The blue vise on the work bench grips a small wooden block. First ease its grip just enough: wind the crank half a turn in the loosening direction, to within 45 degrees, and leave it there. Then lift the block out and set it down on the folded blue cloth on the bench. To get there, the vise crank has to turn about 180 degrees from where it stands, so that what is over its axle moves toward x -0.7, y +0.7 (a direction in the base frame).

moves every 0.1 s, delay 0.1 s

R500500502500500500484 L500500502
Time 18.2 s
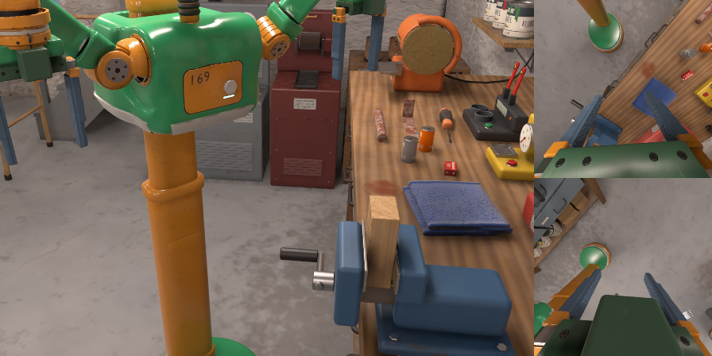C528 R427574405500600499421500439080e401526448 L539569477499600500580501561080e535522527

R501502502500499499500
R503507503499498497500
R507515506499495494500
R512524508499493491500
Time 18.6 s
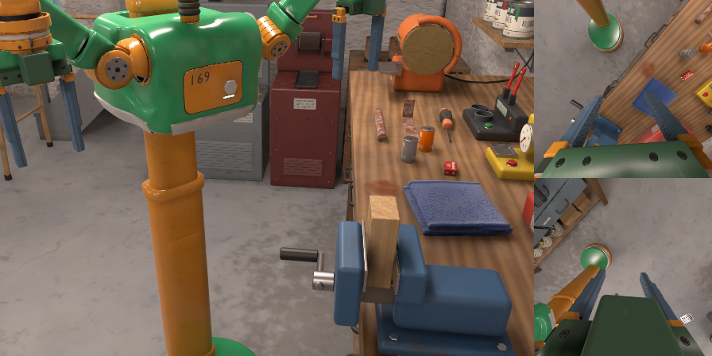C528 R428576406503600499422501437064e399527448 L539569477499600500580500561080e535522527

R515531510498491488500
R518535511498489486500
R520536512498488485500
R522536512497488485500e482531501
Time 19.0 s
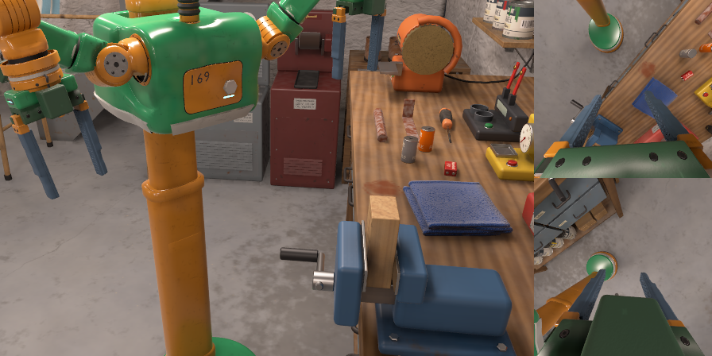C528 R434590409521598498433512427064e390537448 L539569477499600500580501561080e535522527

R525535512497487485500e487523503
R528532513496487486500
R533529513496488486500
R538526513495489486500
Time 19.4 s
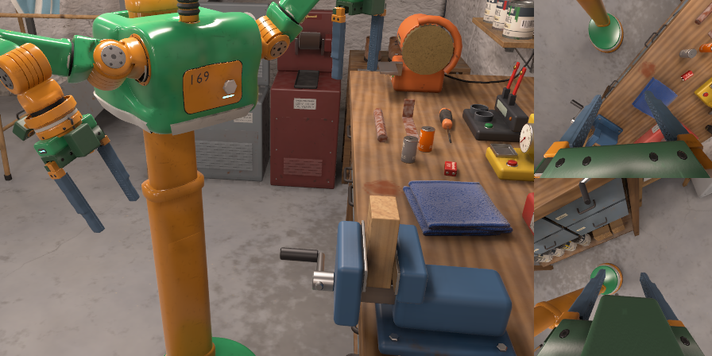C528 R448606414544590499454522414064e383549448 L539569477499600500580500561080e535522527

R544521511494489487500 L500500501
R550516510493489488500
R554510510492490489500
R556504509492492490500
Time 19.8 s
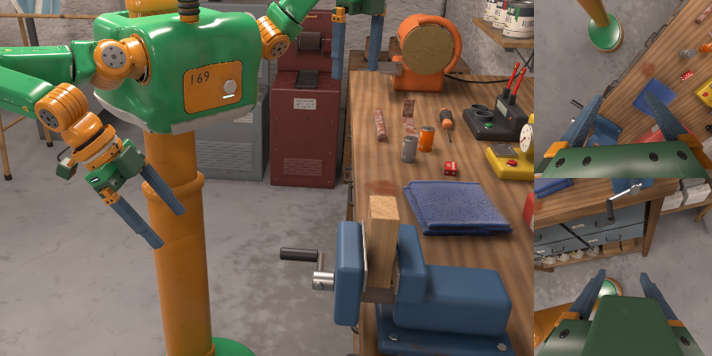C528 R468613418559581500473519406064e387561440 L539569477499600500580500561080e535522526

R557501507492494492500
R557501505493495492500
R554505503493495493500
R550510501494496494500
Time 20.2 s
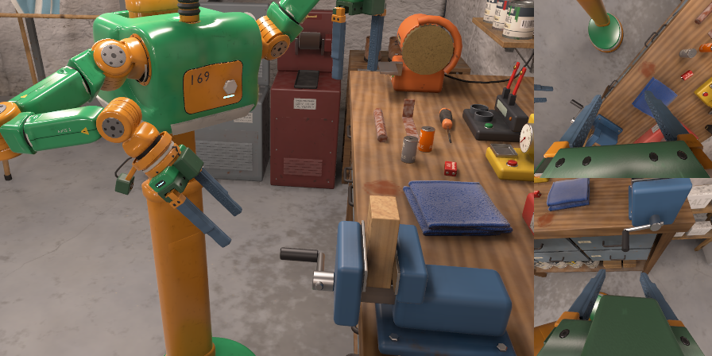C528 R489613420567574498483513402064e398578433 L539569477499600500580500561080e535522527

R543516498496497496500
R534522496498499498500
R524522496499500499500
R514518498
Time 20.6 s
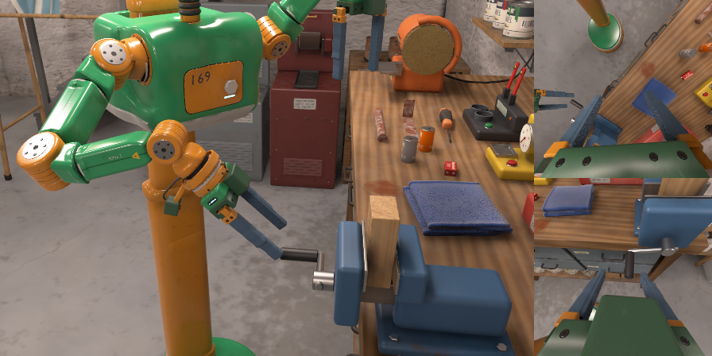C528 R507620420571571498488509401064e414589430 L539569477499600500580500561080e535522527

R506511499
hold
hold
hold
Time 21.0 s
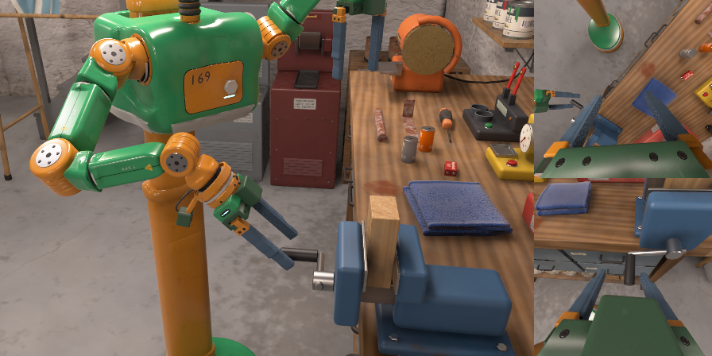C528 R510624419571570497488509401064e418592430 L539569477499600500580501561080e535522527

R499501500
hold
hold
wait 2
R507505496500500500490
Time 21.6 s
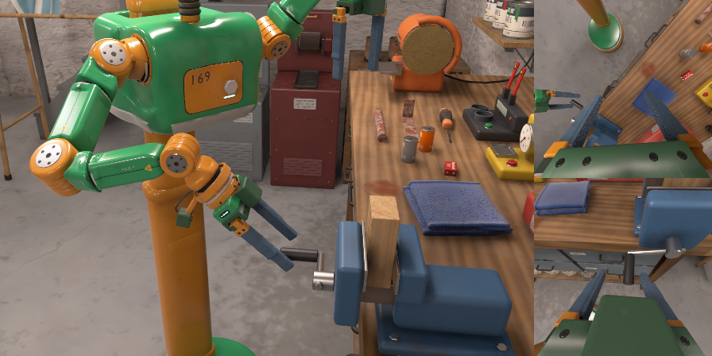C528 R510624419571571497487509401064e418592430 L539569477499600500580501561080e535522527

R515509492500500500478
R517512493
R514511497
R507507499
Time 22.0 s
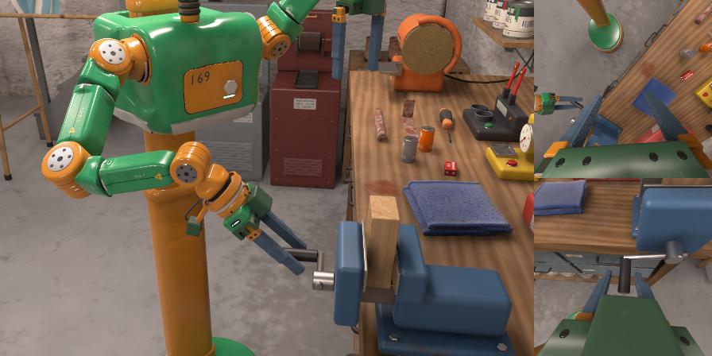C528 R515627416571571498488509401042e423594430 L539569477499600500580500561080e535522527

hold
hold
R499499501499500500470
hold
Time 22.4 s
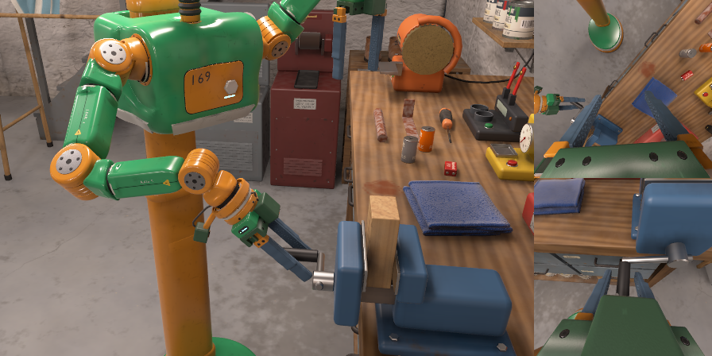C528 R517629416571570497487509401042e425595431 L539569477499600500580501561080e535522527

R500500501
hold
R500501502
R499504501
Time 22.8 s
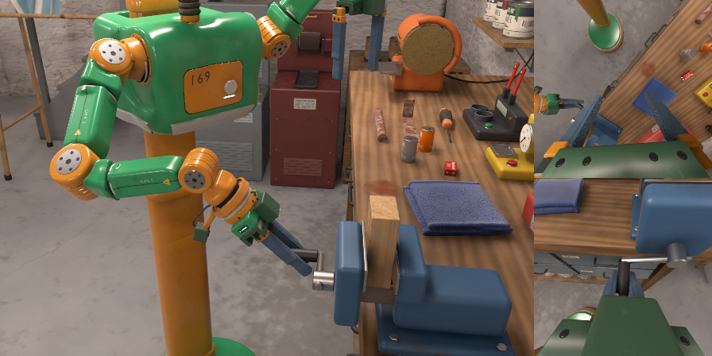C528 R517629416571571496487508401019e425595431 L539569477499600500580500561080e535522527

R499510499499500500490
R498519494497499501500
R497526489496499502500
R495529480495499502500
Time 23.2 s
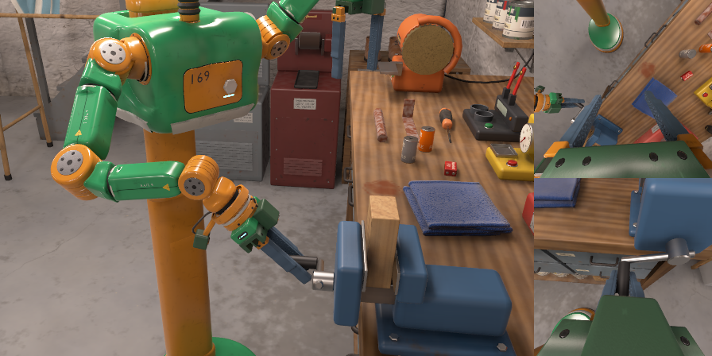C528 R516633414571570493487503401020e425596431 L539569478499600500580501561080e535522527

R494528473494499503500
R493522466493499503500
R493514462492499503500
R492506457493499503500
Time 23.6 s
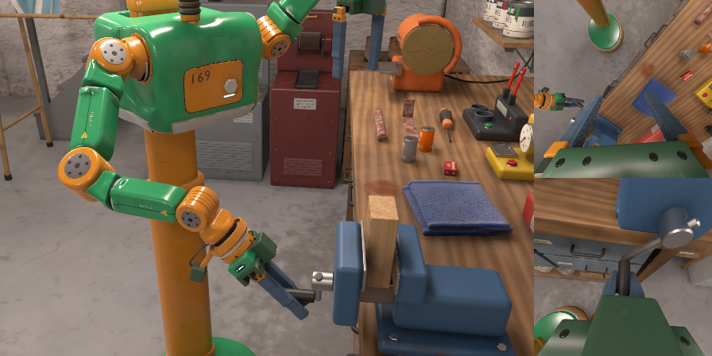C528 R515645402569571485487492401020e428598433 L539569478499600500580501561080e535522526

R492498457493499503500
R493489459492499503500
R493482463493499503500
R494476468492499502500
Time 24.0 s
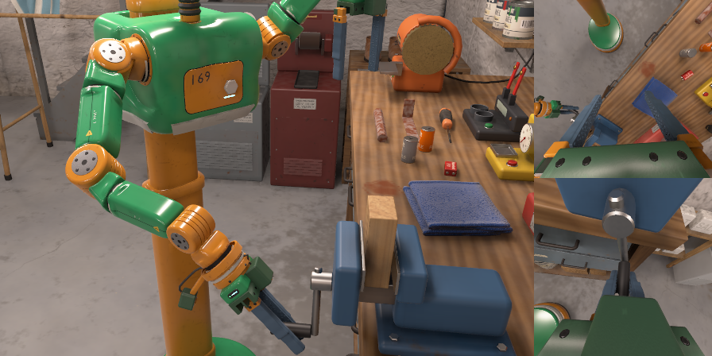C528 R512643387567572479487484402019e431595431 L539569477499600500580501561080e535522526

R494472472492499502500
R495466477493499502500
R496464483493499502500
R497464490493499502500
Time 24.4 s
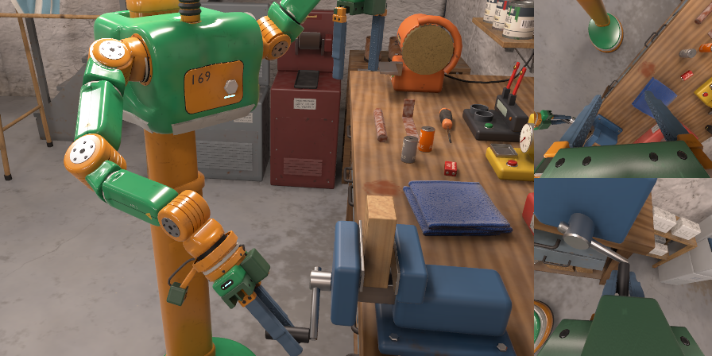C528 R510630376564570469487471405020e432588427 L539569477499600500580501561080e535522527

R498466495494499502500
R499474499496499501500
R500482501497499501524
R500490502499499500500
